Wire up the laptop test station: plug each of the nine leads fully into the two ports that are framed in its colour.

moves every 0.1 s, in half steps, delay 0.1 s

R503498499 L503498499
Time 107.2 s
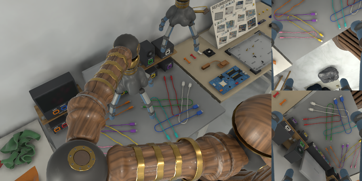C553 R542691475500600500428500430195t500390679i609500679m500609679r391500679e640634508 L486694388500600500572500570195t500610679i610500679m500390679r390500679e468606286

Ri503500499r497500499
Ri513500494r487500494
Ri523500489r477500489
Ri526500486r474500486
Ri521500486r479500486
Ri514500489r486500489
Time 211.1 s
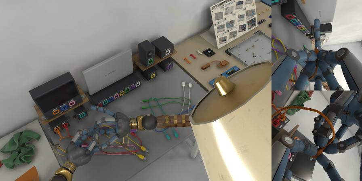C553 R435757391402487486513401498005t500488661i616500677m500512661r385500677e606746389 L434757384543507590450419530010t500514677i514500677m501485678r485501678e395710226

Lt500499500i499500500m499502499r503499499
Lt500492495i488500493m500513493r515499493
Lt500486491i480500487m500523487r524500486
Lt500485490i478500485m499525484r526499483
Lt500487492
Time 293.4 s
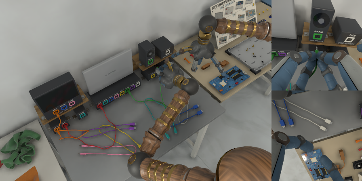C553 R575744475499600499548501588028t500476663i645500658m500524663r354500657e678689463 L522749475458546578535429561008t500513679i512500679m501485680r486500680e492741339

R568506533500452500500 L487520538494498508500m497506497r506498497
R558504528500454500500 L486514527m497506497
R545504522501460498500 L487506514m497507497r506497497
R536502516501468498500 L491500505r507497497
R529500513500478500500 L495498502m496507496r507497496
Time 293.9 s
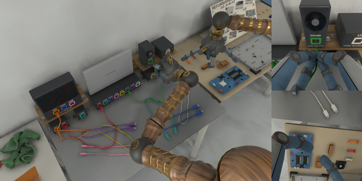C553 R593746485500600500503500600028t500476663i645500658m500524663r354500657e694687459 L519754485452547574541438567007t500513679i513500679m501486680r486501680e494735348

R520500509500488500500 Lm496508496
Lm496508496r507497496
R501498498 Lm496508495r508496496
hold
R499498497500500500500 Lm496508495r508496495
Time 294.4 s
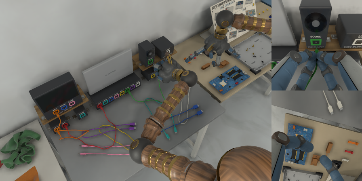C553 R597746487500600500494500600028t500476663i645500658m500524663r354500657e696687458 L519754486452547574541438567007t500513679i513500679m501486680r486501680e494735348

Lm495509495r508496495
Lr509496495
Lm495509495r509495495
hold
R498496495 L496498494
Lm494510495r510495495
Lm494510494
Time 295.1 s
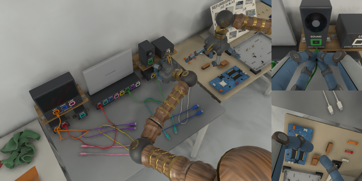C553 R597746487500600500494500600028t500476663i645500658m500524663r354500657e696687458 L518754485452547574541437567006t500513679i513500679m501487679r487501679e494735348

R499498497
Lm494511494r511494494
L498498499
L497496503501502503500
L493494506
L492496507
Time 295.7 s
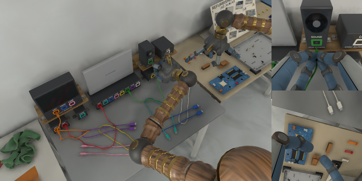C553 R597746487500600500494500600028t500476663i645500658m500524663r354500657e696687458 L518754486452547574542438566006t500513679i513500679m501487679r487501679e493734348

L495496506m493512494r512494494
L497498503m493512493
L495500502r512493493
hold
L498500499
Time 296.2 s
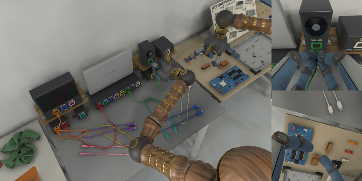C553 R597746487500600500494500600028t500476663i645500658m500524663r354500657e696687458 L517754488452546574542438566006t500513679i513500679m501487679r487501680e493733349

L498500499m492512493r512493493
hold
L498498499m492513493r513492493
L498498499m492513492
L497496501r513492492
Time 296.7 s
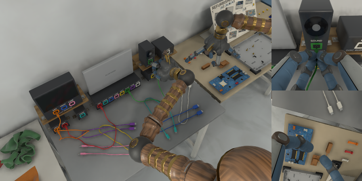C553 R597746487500600500494500600028t500476663i645500658m500524663r354500657e696687458 L516754489452546574542438566006t500513679i513500679m501487679r487501679e493733349

hold
Lm491513492
L496498498
Lm491514492
Lr514491492
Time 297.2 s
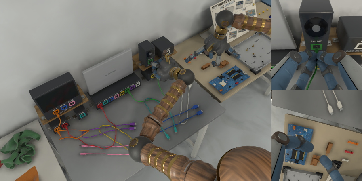C553 R597746487500600500494500600028t500476663i645500658m500524663r354500657e696687458 L516754489452547574542438566006t500513679i513500679m501487679r487501679e493733350

L498498499
L497498503
L493498506
L492498507m491514492
L492498507m490515491r515491491
L491496509
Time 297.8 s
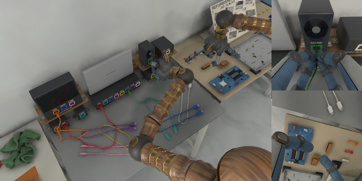C553 R597746487500600500494500600028t500476663i645500658m500524663r354500657e696687458 L515754490452547574542438566006t500513679i513500679m501487679r487501679e493732350

L489496510502500501500
L488498512
L487498514r516490491
L488498512
L487498514
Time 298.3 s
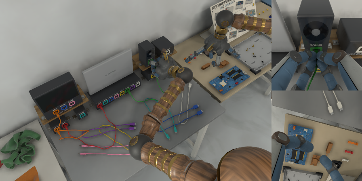C553 R597746487500600500494500600028t500476663i645500658m500524663r354500657e696687458 L514754492452547574542438566007t500513679i513500679m500487679r487500679e493732351

L488498512m491516491
L490498508m490517491
L493498501m490518490r517491490
L498498495
L501500494
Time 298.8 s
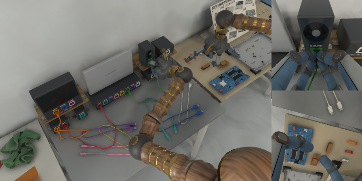C553 R597746487500600500494500600028t500476663i645500658m500524663r354500657e696687458 L514753492452547574542438566007t500513679i513500679m500486679r486500679e493731351

L501498492r518490490
hold
Lm490518489
Lr518489489
L502498496
Rt500502500m500498500 Lt500497500i497500500m494511494r511494494
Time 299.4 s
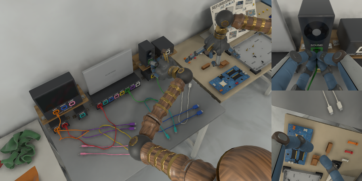C553 R597746487500600500494500600028t500476663i645500658m500524663r354500657e696687458 L514754492452546575542438566006t500513679i513500679m500487680r487501680e493732351

Rt500503498i499500501m500495497r502500501 Lt500495500i495500500m498504498r505498498
Rt500501500i501500500m500498500r500501500 L499498497t500494500i494500500m499502499r503499499
Rt500503498i499500501m500495497r501500501 Lt500493499i491500501r503499499
Rt500500501i500500499m500501501r499500499 Lt500498498i495501500r502499498
Ri501500499 L497498501495500498500t500507497i506501496m499497498r497498497
R496498494i505500496r499500499 L495498502492500494500t500513497i513501495m498490497r490498497
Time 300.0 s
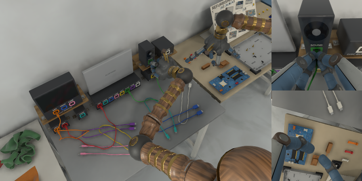C553 R597746487500600500494500600020t500480661i643500661m500519661r355500658e696687458 L514754491452546575542438566006t500511681i511499684m501485680r486501681e493732351

R488496483500496500500i505500496e489494506 L497496501488500492500t500513499i519501498m498486497r486498497
R478492470500488500500i502500498 L498496499486500492500i514500499m499488499r487499499
R469494457501478498500 L496494500486500492500m500495501r495500501e495474520
R461500450501468498500i501500499 L498494499488500492500m501500502r500500502e491468520
R457504445500460500500 L499492497492500494500e490470517
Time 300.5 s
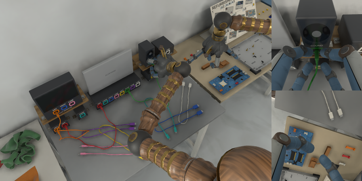C553 R592746481500600500485500599023t500479663i644500659m500521662r354500657e693686459 L514754492455557569538443572033t500525679i525500679m499472677r472499677e492727355

R455506440499456502500 L500490496495500496500e490474513
R454508437500456500500 L503486493e492482507
R451510434500456500500 L506480487
R449512433500456500500 L504476476502502496500
R447512432500458500500e445504510 L500472465506504492500e468494474
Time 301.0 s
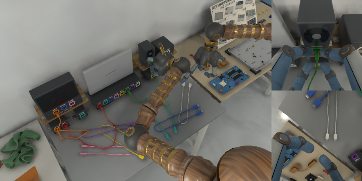C553 R578749463500600500443500582023t500479663i645500659m500521662r354500657e680687463 L515750491458561567537444574032t500525679i526500679m500474679r474499679e488722356

R444514429500458500500e440504510 L490476454516508485500e445498442
R444514429499458502500e439508508 L477480444523512478500t500497500i497500500m500502500r502501500
R446514430499460502500e438508505 L467486437527514470500t500497499i496500499m500503499r503501499
R449516433500462500500e437508504 L463490437528512467500t500498500i498500500m500501500r501500500
R452516437500464500500e436510502 L458492437528510467500t500498499i497500499m500502499r502500499
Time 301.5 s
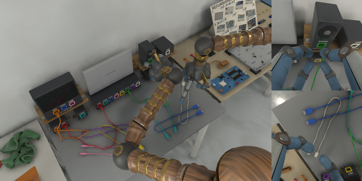C553 R565753446500600500417500556023t500479663i645500659m500521662r354500657e667688464 L511745479473556579531428562028t500523679i524500679m500475679r475500679e477727336

R454516437498466499500e438510501 L457496439528508467500t500492496i488500494m500511495r511500495
R454518437498464499500e435506499 L452496441528508467500t500499500i498500500m500501500r501500500
R453520439499464502500e435506497 L450498440526508468500t500495497i492500496m500508496r508500496e478506383
R453518439499464502500 L446498439524508467500t500505502i506500503m500496503r496500503e452466388
R454520437500462500500 L437504430522508466500t500503502e455458385
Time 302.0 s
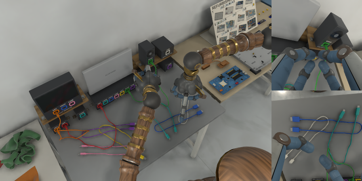C553 R551758429500600500403500524023t500479663i645500659m500521662r354500657e649689464 L500743463495538592509408538018t500519677i517500677m500481676r481500676e475740300

R452524437500458500500 L430508422517506466500e468458387
R452526437499456502500 L422506415509500471500t500501501e470450396
R454526437499458502500 L420506416501496474500e467438408
R455530438499458502500 L428508426497496477500e468434424
R455534440501460503500 L439508440498496479500e471436443
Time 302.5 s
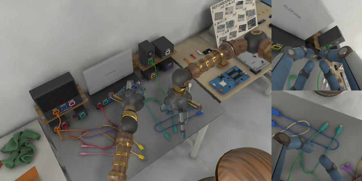C553 R536766410501600500402501480023t500479663i645500659m500521662r354500657e625691459 L479744439505525597480405525024t500522679i522500679m500478679r478500679e466726265

R459540444501470503500 L456506456498496486500e475446463
R465542451499482502500 L472504470498498490500e481460478
R477538468499492502500 L489500486
R490530482
R501516494
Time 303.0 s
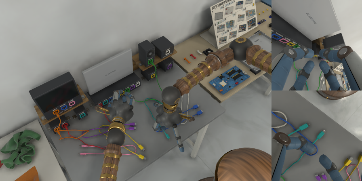C553 R526777397500600500408500460023t500479663i645500659m500522662r354500657e613696453 L469746430505525597469408525024t500522679i522500679m500478679r478500679e463718258

L504498500
R503498499500500500500
hold
hold
hold
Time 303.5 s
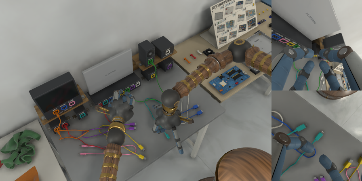C553 R526778397500600500408500460023t500479663i645500659m500521662r354500657e613697453 L470746430505525597469408526024t500522679i522500679m500478679r478500679e463718258

hold
R504498502 L506498501
R505498502 L507498503
hold
hold
hold
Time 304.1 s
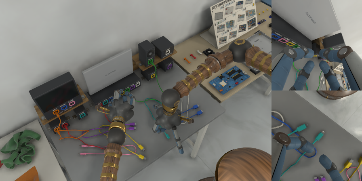C553 R527778397500600500408500460023t500479663i645500659m500521662r354500657e614697453 L470746431505525597469408526024t500522679i522500679m500478679r478500679e463719259

R513516482500490500500
R523534464500480500500
R524548462502486501500
R518556471e497528488
R510552483
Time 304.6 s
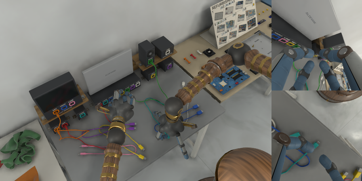C553 R530787391500600501412501452023t500479663i645500659m500521662r354500657e613701452 L470746431505525597469408526024t500522679i522500679m500478679r478500679e463719259

R505540494
R503528499
R503516499
hold
R501500503
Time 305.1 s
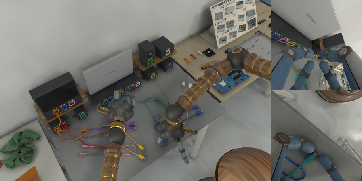C553 R531796389500600501412500452023t500479662i645500659m500521662r354500657e613706449 L470746431505525597469408526024t500522679i522500679m500478679r478500679e463719259

R498500510
R495500515
R494500519
R492500518t500499501m500501501
R495500511
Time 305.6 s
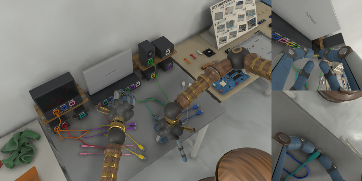C553 R529796393500600501412501452023t500479662i645500659m500521662r354500657e614706450 L470746431505525597469408526024t500522679i522500679m500478679r478500679e464719259

hold
hold
Rt500504501i501500499m500496501
hold
Rt500505500m500496500
Rt500505500m500495500
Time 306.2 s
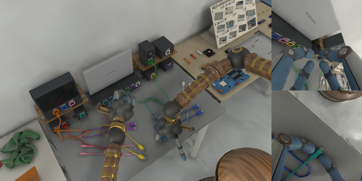C553 R529796394500600501412500452017t500482663i644500659m500519663r354500657e614705450 L470746431505525597469408526024t500522679i522500679m500478679r478500679e464719259

Rt500505500m500495500
Rt500505500
Rt500501499m500498498r501500501
Rt500502496i498500501m500495495r505500505
Rt500504495i494500505m500492493r508500506
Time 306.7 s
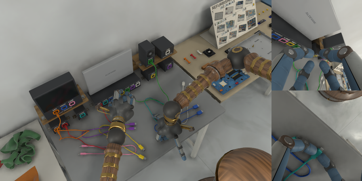C553 R529796394500600501412500452009t500487663i644500660m500515663r354500658e614706450 L470746431505525597469408526024t500522679i522500679m500478679r478500679e463719259

Ri491500507r508500506
Rt500505497i493500505r508500506
Ri495500503r508500506
R503500499i499500501r508500506
hold
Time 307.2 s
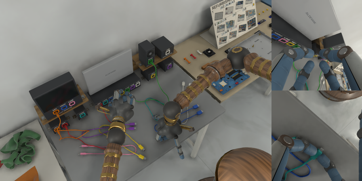C553 R528796394500600501412500452008t500487661i628500671m501514661r360500662e614705450 L470746431505525597469408526024t500522679i522500679m500478679r478500679e464719259

hold
Ri501500499r508500506
R503496499
R503490499
R503484497r508500506e498490504
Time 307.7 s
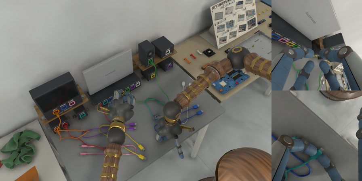C553 R528796394500600502412500452008t500487662i626500673m501514661r362500664e614705450 L470746431505525597469408526024t500522679i522500679m500478679r478500679e464719259

R503478499r508500505e498486505
R503472499r508500505e498486505
R503464499r508500505
R502458501r508500505
R502456501r509500505
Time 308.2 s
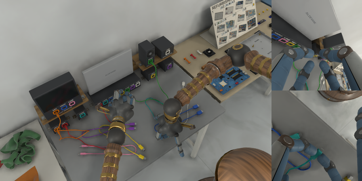C553 R529789394500600501412500452008t500487662i624500674m501514661r374500672e613702451 L470746431505525597469408526024t500522679i522500679m500478679r478500679e463719259

R503460499
R503470499
R503482499
R503492499
hold
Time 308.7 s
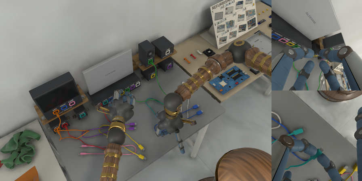C553 R529780394500600501412500452008t500487662i624500674m501514661r382500676e613698453 L470746431505525597469408526024t500522679i522500679m500478679r478500679e463719259

hold
hold
hold
R503482503500504500500t500508495i506500496m499488492e500488504
R504464506500510500500t500510493m499485489e501482507
R504460511500522500500m500484489r501500500e506486507
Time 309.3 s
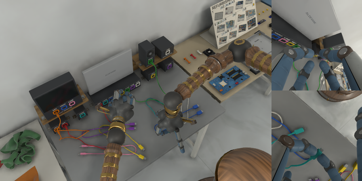C553 R529776395500600501411501455007t500488661i625500674m500514661r382500677e613696454 L470746431505525597469408526024t500522679i522500679m500478679r478500679e463719259

R502464516499536502500e512492508
R503470519500544500500i504500497r501500500
R504474520500548500500m500484488r501500500
R504478520500552500500
R504480521500552500500
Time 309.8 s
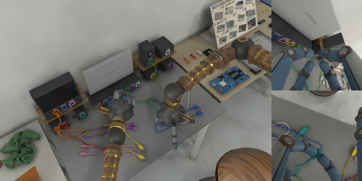C553 R529769399500600500400500491007t500487662i624500674m500514661r384500677e616695455 L470746431505525597469408526024t500522679i522500679m500478679r478500679e463719259

R504482521500550500500e510504502
R504482521500550500500e509498504
R504482521500550500500
R503482523500550500500
R504482526499550497500
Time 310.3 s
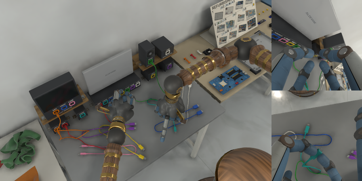C553 R529763406500600500410500544007t500487662i623500675m500514661r384500677e620697456 L470746431505525597469408526024t500522679i522500679m500478679r478500679e463719259

R503484528497550497500
R503484528496550494500e504504500
R504486526493550492500e503504499
R503486528489548491500e504506500
R503488528483546488500
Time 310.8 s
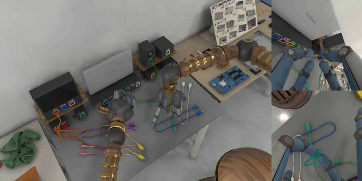C553 R529760413505600494438508578007t500487662i623500675m500514661r384500677e622699456 L470746431505525597469408526024t500522679i522500679m500478679r478500679e464718259

R502488529481544489500
R504488530478544490500
R505490528475544491500
R505490528474544495500e525522498
R503490528475544497500e531524499
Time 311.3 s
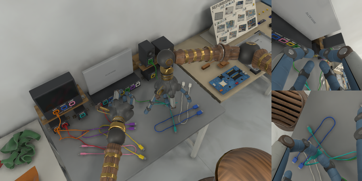C553 R529757420507595470478531593007t500487662i623500675m500514661r384500677e626704455 L470746431505525597469408526024t500522679i522500679m500478679r478500679e463719259

R505490528474544499500e537530497
R505492528473544501500e540536494
R505492528474544504500e545538492
R506494527475544506500
R506492527475542506500
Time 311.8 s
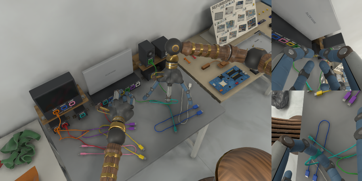C553 R529754428489584447517554583007t500487662i623500675m500514661r384500677e638712455 L470746431505525597469408526024t500522679i522500679m500478679r478500679e463719259

R506492525476542509500
R506494525477544512500
R507496523478544514500
R505494522479544517500e564564456 L507498499
R504496520478544519500e561566446 L520498500500498496500
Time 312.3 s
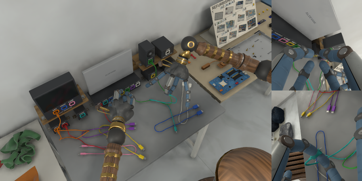C553 R529752435453567442541575552007t500487662i623500675m500514661r384500677e658731445 L470746431505525597469408526024t500522679i522500679m500478679r478500679e464719259

R504496520480544520500e556572435 L536498503500498489500
R504496520483544523500e550576424 L558500508501498483500
R504496520484542526500 L572504510504498477500
R504496521483538528500 L584504514509502471500
R501496522483536532500 L588504513513506466500
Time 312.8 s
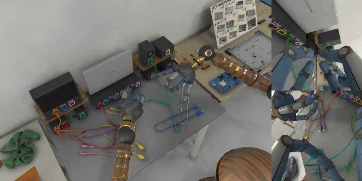C553 R528751441423546456539589523007t500487662i623500675m500514661r384500677e670748428 L484747433508522597455414523024t500522679i522500679m500478679r478500679e471730260

R496498523485530539500 L590506514515508467500e545556518
R495498522485522544500 L589506516516508470500e543554522
R495500522486512540500 L585504516514508478500e532538526
R492500518488504536500 L578504517513508486500e524528524
R486500511492502527500 L561504514509504491500e523526521
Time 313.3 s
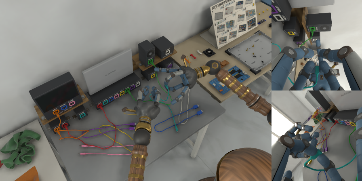C553 R526748448405505470504600502007t500487662i623500675m500514661r384500677e666766399 L510747438519504598434426515024t500522679i522500679m500478679r478500679e485747266

R484498506494500517500 L545502512503504497500e518520519
R490496502499500508500 L535500509500510500500e479488523
L529500509500514500500e445458530
L525498507500510500500e462472527
L524498506
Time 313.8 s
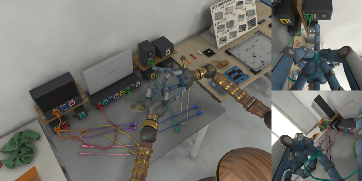C553 R523748450405497470496600500007t500487662i623500675m500514661r384500677e664767399 L520748442526502596434427520024t500522679i522500679m500478679r478500679e481745271

L522498505
L516498503
hold
hold
hold
hold
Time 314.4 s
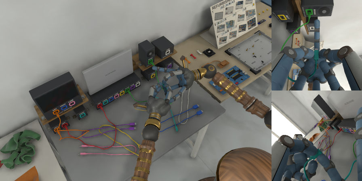C553 R523748449405497470496600500007t500487662i623500675m500514661r384500677e664767399 L523748443527502596434427520024t500522679i522500679m500478679r478500679e484748273

hold
Rm501484487 L502498496
hold
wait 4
L503502499503498499500
L504502500505496498500t500497500i498500500m500502500r502500500
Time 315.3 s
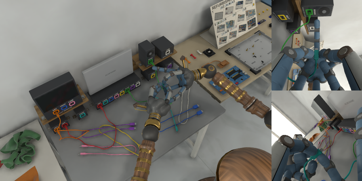C553 R523748449405497470496600500007t500487662i623500675m501514661r384500677e664767399 L523748442527502596434427520024t500522679i522500679m500478679r478500679e484747272

L504500500504498500500t500495500i492500500m500508500r508500500
L503500499t500495500i490500500m500507500r510500500
Lt500495500i495500500r505500500
Lt500495500i495500500m500505500r502500500
R501498498 Lt500498499i496500498m500504498r505500498
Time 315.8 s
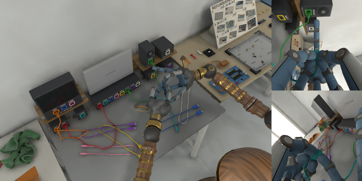C553 R523748450405497470496600500007t500487662i623500675m501514661r384500677e664767399 L523749443525499597434427517012t500516679i514500679m500484679r484500680e486749272

Lt500493496i487500494m500513493r515500493
Lt500487492i479500487m499522486r524499486
Lt500484490i475500484m499527483r528499482
Li476500484m498526483
Li477500484
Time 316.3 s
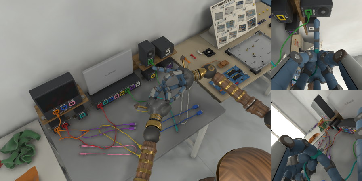C553 R523748449405497470496600500007t500487662i623500675m501514661r384500677e664767399 L523749443525499597434427517004t500511677i509500677m502488678r488502678e486749272

hold
hold
L503498499
hold
L505498498
hold
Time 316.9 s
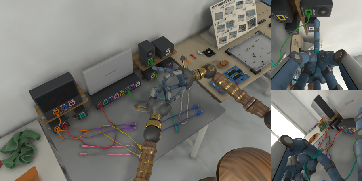C553 R523748450405497470496600500007t500487662i623500675m501514661r384500677e664767399 L523749443525499597434427517003t500511677i509500677m502488678r488502678e487750272

hold
Rt500507495i505500497m500487490
Rt500502498i502500499m500495497
Rt500499500i501500500m500501500
Rt500499500i499500501
Rt500499500m500502500
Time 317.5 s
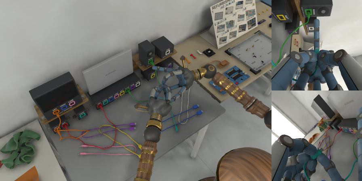C553 R523748450405497470496600500009t500486662i624500674m501514662r384500677e664767399 L524749443525500597434427517003t500511677i509500677m502488678r489502678e487750272

Rt500498499m500502500
Rt500493499i507500495m500506500r490500495
Rt500492500i516500489m499507501r483500491
Rt500495501i514500490m499505501r483500490
Ri519500486r484500489
